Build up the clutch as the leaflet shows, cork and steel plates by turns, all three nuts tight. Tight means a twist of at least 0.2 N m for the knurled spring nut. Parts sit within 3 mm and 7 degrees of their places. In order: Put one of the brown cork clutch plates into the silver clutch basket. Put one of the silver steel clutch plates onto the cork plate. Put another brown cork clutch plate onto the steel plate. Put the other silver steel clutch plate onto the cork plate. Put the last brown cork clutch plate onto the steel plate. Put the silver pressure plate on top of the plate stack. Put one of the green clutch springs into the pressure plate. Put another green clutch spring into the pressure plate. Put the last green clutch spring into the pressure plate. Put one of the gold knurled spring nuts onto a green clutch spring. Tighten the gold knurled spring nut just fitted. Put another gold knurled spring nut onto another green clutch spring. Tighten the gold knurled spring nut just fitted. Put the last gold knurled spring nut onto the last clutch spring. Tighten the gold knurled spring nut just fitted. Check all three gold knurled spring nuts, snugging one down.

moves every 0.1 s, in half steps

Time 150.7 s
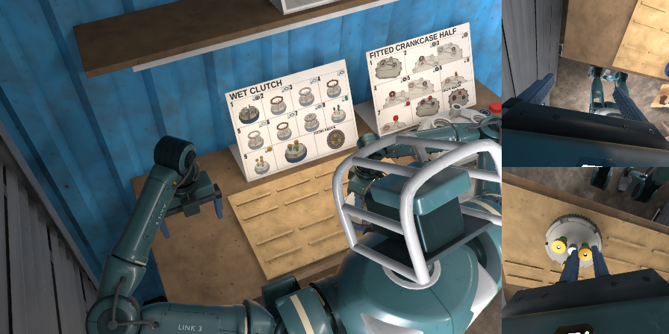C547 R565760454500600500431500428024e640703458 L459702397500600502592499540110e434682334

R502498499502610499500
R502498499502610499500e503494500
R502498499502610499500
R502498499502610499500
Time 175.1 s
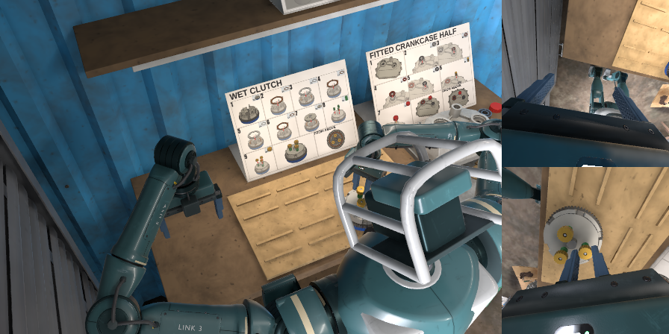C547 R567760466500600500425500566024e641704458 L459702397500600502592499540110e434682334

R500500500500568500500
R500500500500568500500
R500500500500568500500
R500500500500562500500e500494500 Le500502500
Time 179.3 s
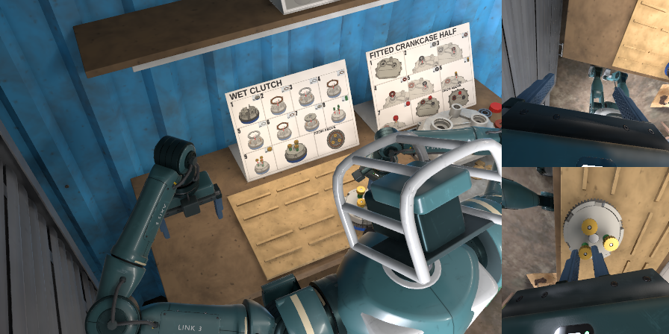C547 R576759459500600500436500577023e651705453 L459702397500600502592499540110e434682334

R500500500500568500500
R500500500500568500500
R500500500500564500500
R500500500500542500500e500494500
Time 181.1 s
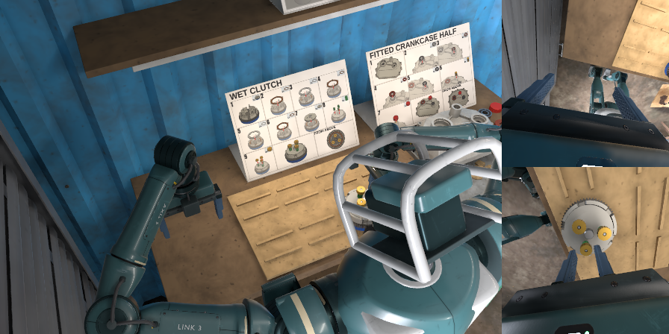C547 R575755458500600500460500592033e650703454 L459702397500600502592499540110e434681334

R474494489499414498500
R470496487499406498500
R469500489500406500500e470492513
R472506489500412500500e474498512
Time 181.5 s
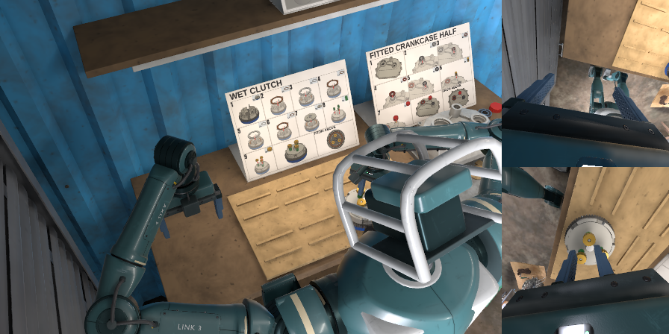C547 R569754456500600500412500547033e643703457 L459702397500600502592499540110e434682334

R477512490500418500500e477508510
R485522494500440500500e485512506
R493530498500464500500e497510502
R499520498500482500500e503506500
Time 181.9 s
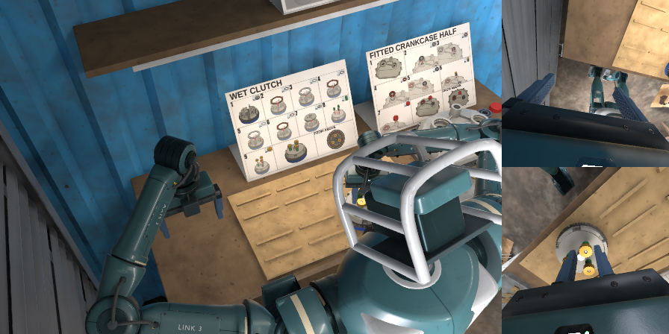C547 R565759454501600500400501503033e640705458 L459702397500600502592499540110e434682334

R500506500
hold
hold
R500500500501528502491
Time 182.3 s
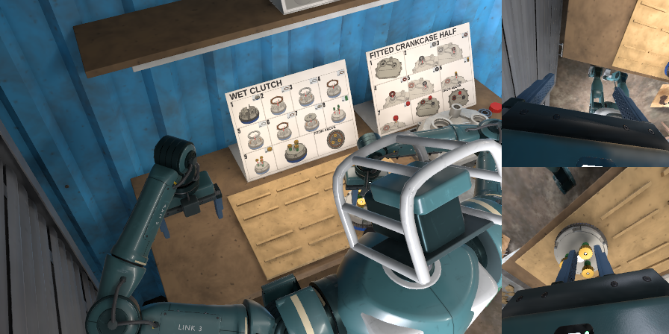C547 R565759454500600500400500503033e640705458 L459702397500600502592499540110e434682334

R500500500501556502500
R500500500500564500500
R500500500499564498491
R500500500498566501500
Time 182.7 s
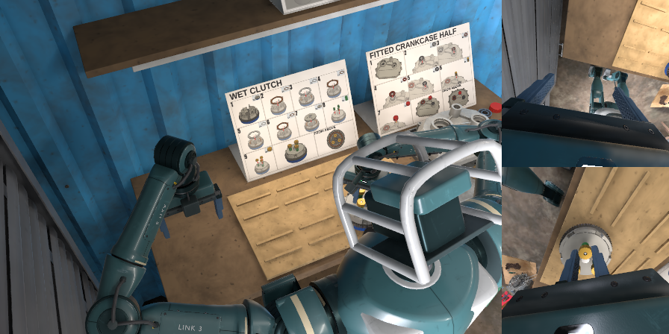C547 R565759454500600500410500544024e640705458 L459702397500600502592499540110e434682334

R500500500500566500491
R500500500500566500500
R500500500500568500500e503496500
R500500500500568500500
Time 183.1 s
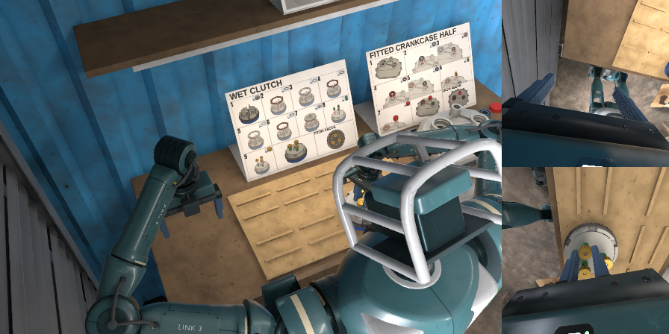C547 R565759454500600500445500583024e640705458 L459702397500600502592499540110e434682334

R500500500500564500500
R500500500500542500500
hold
hold
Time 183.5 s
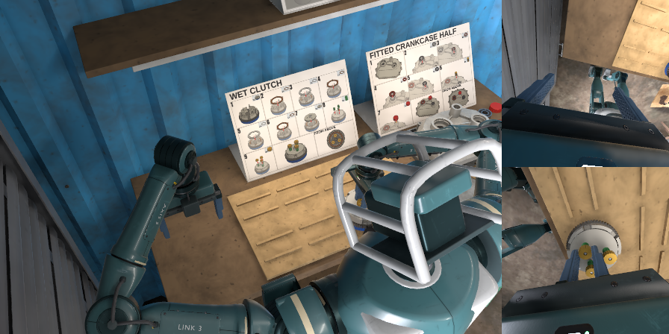C547 R565759454500600500467500594023e640705458 L459702397500600502592499540110e434682334

hold
R500500500500500500514
R500500500500500500510
hold
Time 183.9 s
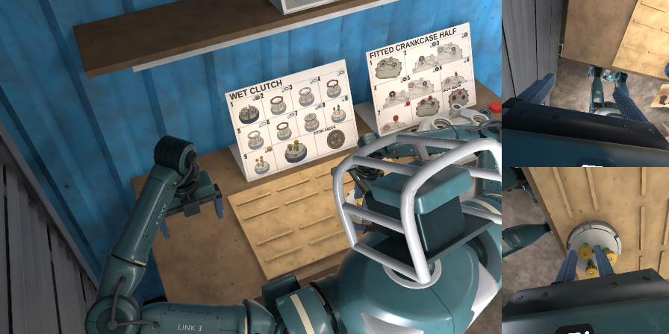C547 R565759454500600500467500594033e640705458 L459702397500600502592499540110e434682334

hold
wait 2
R503482500
R507466502
R524462512
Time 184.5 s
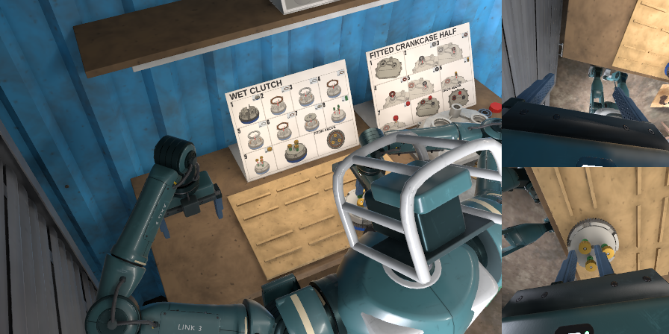C547 R567755455500600500467500594033e641704458 L459702397500600502592499540110e434682334

R547464522
R568464534
R584460542
R591458544
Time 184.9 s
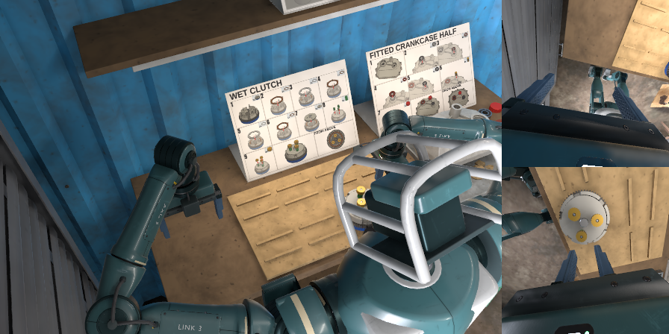C547 R582746462500600500467500594033e653702452 L459702397500600502592499540110e434682334

R592460546
R593462547
R595464546
R591468544
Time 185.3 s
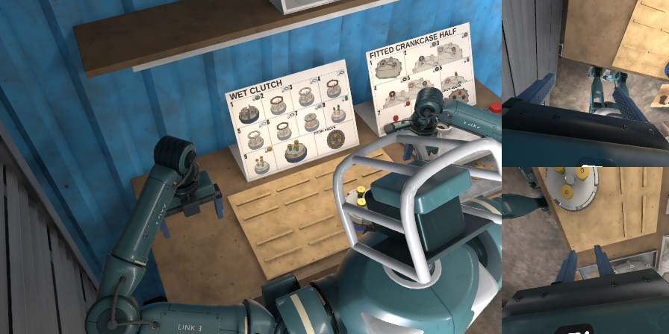C547 R602738472499600500467500594033e667701441 L459702397500600502592499540110e434682334

R584472542
R568480534
R549490525
R525498513
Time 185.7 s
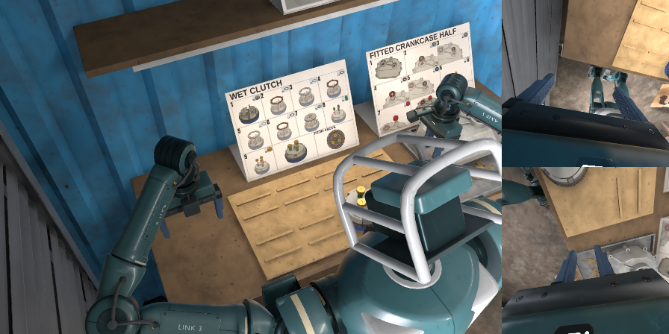C547 R616735479499600500467500594033e672701436 L459702397500600502592499540110e434682334

R508500504
hold
hold
hold
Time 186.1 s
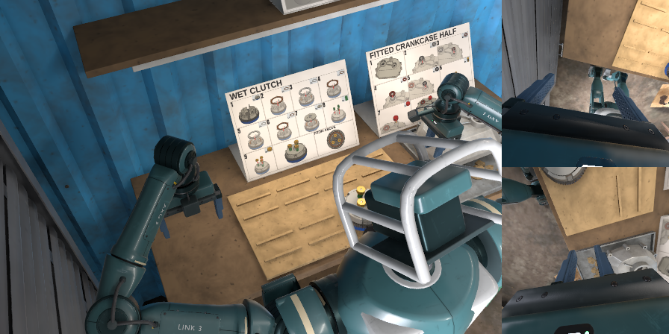C547 R616735479500600500467500594033e672701435 L459702397500600502592499540110e434682334

hold
hold
hold
hold
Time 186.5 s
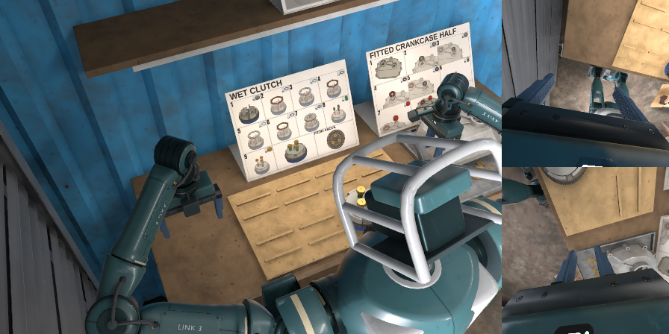C547 R616735479500600500467500594033e672701435 L459702397500600502592499540110e434682334

hold
hold
hold
hold
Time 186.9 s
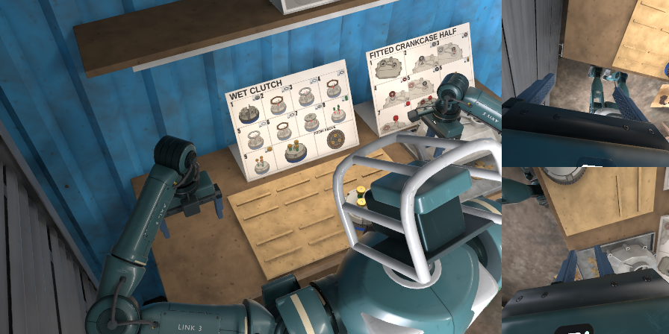C547 R616735479500600500467500594033e672701435 L459702397500600502592499540110e434682334

done
